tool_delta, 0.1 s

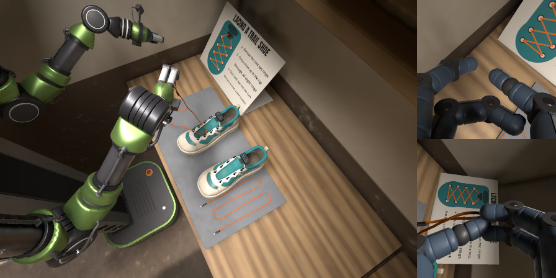R -103 445 409, 15 23 96, 19 -96 20, 0, tips 0 -5 127, 12 3 130, -12 1 129. L -202 544 686, 37 70 61, 89 -9 -44, 0, tips 0 11 145, 12 -18 146, -12 21 97. Base. Camera 800, 0 91 41, 100 0 0

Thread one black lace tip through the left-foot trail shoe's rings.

R523471536508514498500t500506497i500495497m500495497 L515501497501513519500t500500500i500500500m500500500 B500500500
